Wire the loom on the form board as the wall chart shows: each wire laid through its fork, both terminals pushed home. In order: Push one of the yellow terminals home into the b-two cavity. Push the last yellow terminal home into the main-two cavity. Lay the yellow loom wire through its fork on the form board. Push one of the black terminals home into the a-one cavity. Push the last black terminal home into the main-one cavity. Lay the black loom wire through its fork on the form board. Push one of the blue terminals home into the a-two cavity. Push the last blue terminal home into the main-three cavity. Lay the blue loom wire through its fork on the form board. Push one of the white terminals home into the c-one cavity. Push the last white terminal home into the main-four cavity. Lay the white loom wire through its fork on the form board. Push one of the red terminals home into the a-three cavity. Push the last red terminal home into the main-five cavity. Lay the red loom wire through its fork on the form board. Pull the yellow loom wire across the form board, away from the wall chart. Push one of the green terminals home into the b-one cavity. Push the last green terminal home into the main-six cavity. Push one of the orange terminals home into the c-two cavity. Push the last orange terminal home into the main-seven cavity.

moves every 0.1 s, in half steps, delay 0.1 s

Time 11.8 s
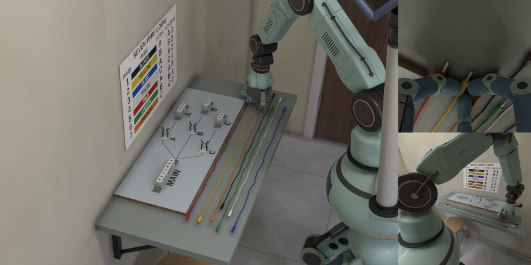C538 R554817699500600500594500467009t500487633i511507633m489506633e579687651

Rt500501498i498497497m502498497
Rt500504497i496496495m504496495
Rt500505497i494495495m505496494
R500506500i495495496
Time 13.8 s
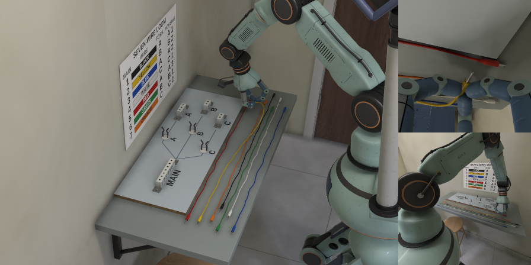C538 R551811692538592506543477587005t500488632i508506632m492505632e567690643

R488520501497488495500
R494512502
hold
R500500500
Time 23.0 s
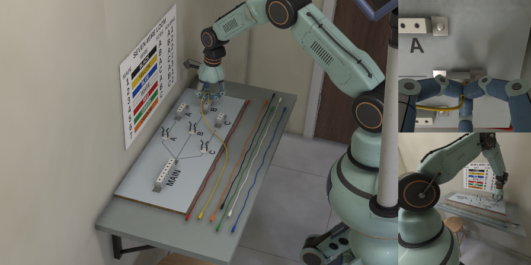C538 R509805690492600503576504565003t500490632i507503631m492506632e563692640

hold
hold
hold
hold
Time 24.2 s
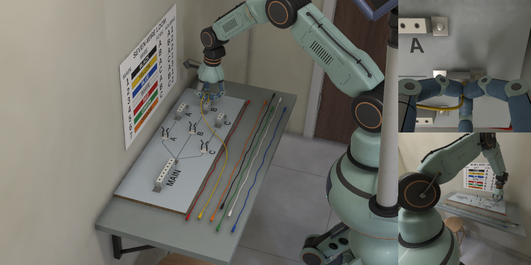C538 R509805690493600503576504565002t500490633i506503631m492506633e563691640

Rt500511491i487493488m515490486
Rt500500497i499500497m503497495
Rt500493500i508505501m494502499
Rt500492500i510506501m492503499
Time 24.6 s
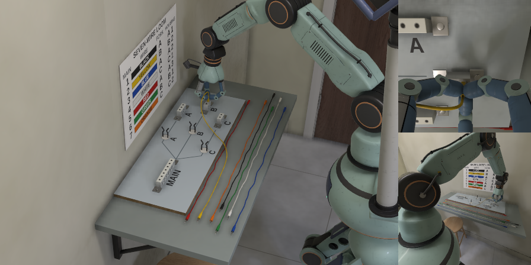C538 R509805690493600503576504565002t500490633i506503631m492506633e563691640

Rt500492501i509506502m491504501
Rt500497500i504503501m496502501
hold
R499494498t500501500
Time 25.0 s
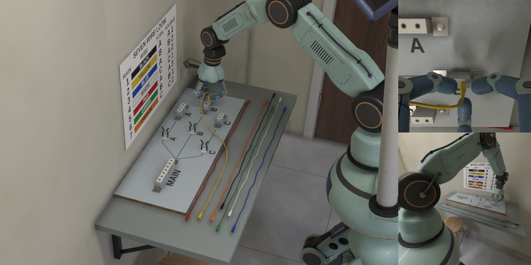C538 R509805690493600503576504565021t500481633i516509632m484509632e563691640

R498460490
R497426475500498500500
R498424448500490500500
R497440422501478497500
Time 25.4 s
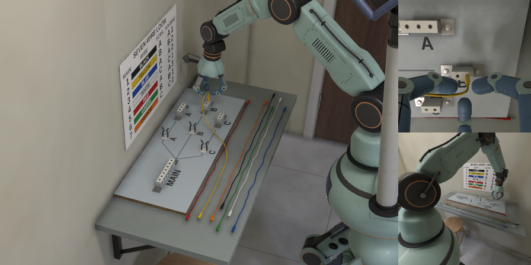C538 R508796687492600503575504566020t500482633i516509632m484509632e565685637

R493464402501462497500
R492484386502450496500
R493496381501442494500
R492500379499440496500
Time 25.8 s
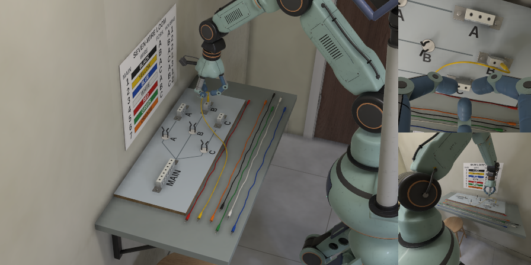C538 R507787667493600503555502583020t500482633i516509632m484509632e568673624

R492502379501440497500
R493500381502438496500
R493500378502438496500
R491500378501440497500
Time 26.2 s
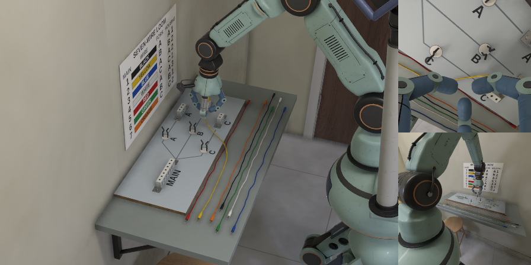C538 R506787640495600502511498599020t500482633i516509632m484509632e568667612

R492500379499440496500
R493502381499440496500
R493500381498440497500
R492500379498438497500
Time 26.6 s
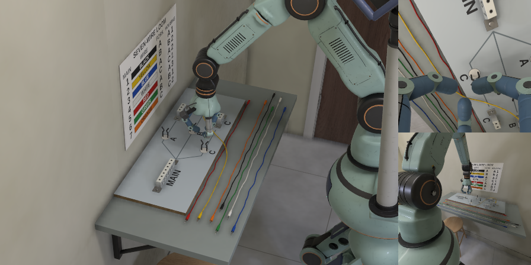C538 R505788613497600502465497594020t500482633i516509632m484509632e568665600

R492500379499440498500
R492500379499440498500
R492502379498440497500
R491508382498444497500
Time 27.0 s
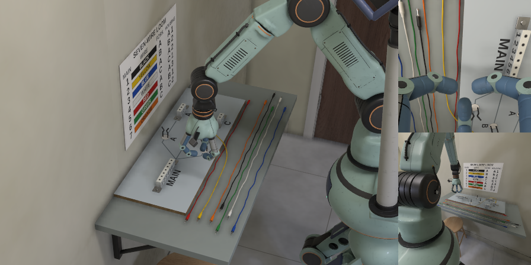C538 R503787586498600501426498567020t500482633i516509632m484509632e566664590

R493528395498454497500
R495552411499468498500
R494580429498484501500
R496592442
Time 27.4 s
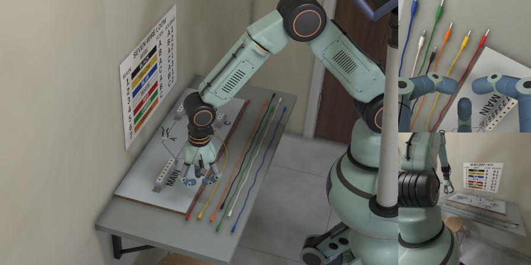C538 R502794562500600501407500538020t500482633i516509632m484509632e561670579

R499562467
hold
R500502500
hold
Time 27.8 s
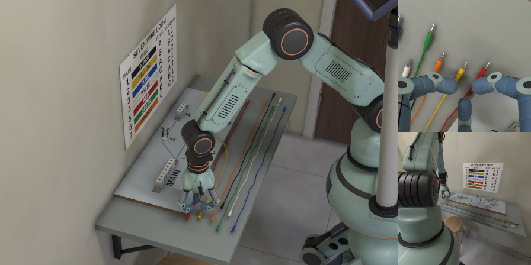C538 R502806554500600500407500535020t500482633i516509632m484509632e554677574

R500504500
R503522505499498498500
R507540507499496498500
R506542505
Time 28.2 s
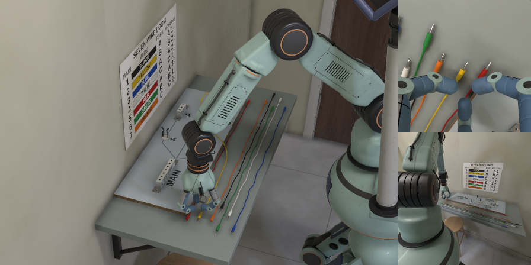C538 R502808555500600500406500535020t500482633i516509632m484509632e553679574

R505536504
R502526503
R501518502
R500508500
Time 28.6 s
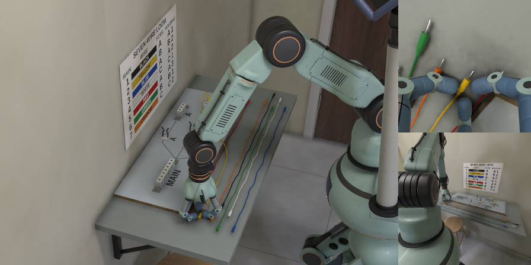C538 R503816555501600500406501534020t500482633i516509632m484509632e550683573

R500504500
hold
hold
hold
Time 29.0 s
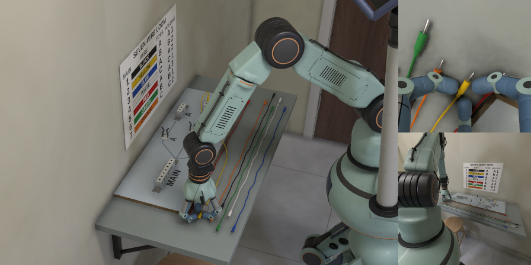C538 R503817556501600499406501534020t500482632i516509632m484509632e549684573

Rt500499501
hold
hold
R500502500501498502500
hold
